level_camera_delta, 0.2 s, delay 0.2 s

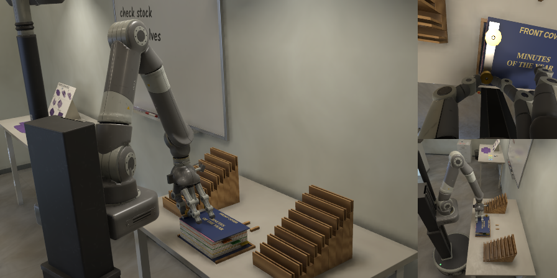R -126 754 1646, 3 100 -5, 64 -6 -77, 17, tips 0 -24 175, 30 105 172, 0 17 177, -30 106 171. Base. Camera 861, -2 28 96, 100 6 0

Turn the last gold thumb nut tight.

R503499502500535499483t500516494i500493503m500478490r500494503 B500500500
